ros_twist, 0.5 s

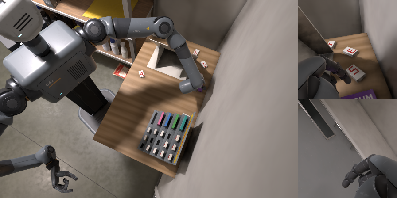R 420 -368 116, 87 44 -21, 47 -87 14, 23, tips 16 19 123, 26 74 125, 6 44 75, -13 40 67. L 520 546 47, 34 21 -91, 61 -79 5, 40, tips 17 -8 123, 27 -85 125, 6 -43 75, -13 -40 67. Base. Camera 614 0 1145, -21 22 -95, 72 69 0

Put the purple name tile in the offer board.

right_twist: {linear: {x: 0.000, y: 0.000, z: 0.000}, angular: {x: 0.00, y: 0.00, z: 0.00}}
right_gripper: {position: 0.024}
right_thumb: {thumb_x: 0.000, thumb_y: 0.000, thumb_z: 0.000}
right_index: {index_x: 0.000, index_y: 0.000, index_z: 0.000}
right_middle: {middle_x: 0.000, middle_y: 0.000, middle_z: 0.000}
right_ring: {ring_x: 0.000, ring_y: 0.000, ring_z: 0.000}
left_twist: {linear: {x: 0.005, y: 0.003, z: -0.025}, angular: {x: 0.00, y: 0.00, z: 0.02}}
left_gripper: {position: 0.040}
left_thumb: {thumb_x: 0.000, thumb_y: 0.000, thumb_z: 0.000}
left_index: {index_x: 0.000, index_y: 0.000, index_z: 0.000}
left_middle: {middle_x: 0.000, middle_y: 0.000, middle_z: 0.000}
left_ring: {ring_x: 0.000, ring_y: 0.000, ring_z: 0.000}
cmd_vel: {linear: {x: 0.000, y: 0.000}, angular: {z: 0.000}}
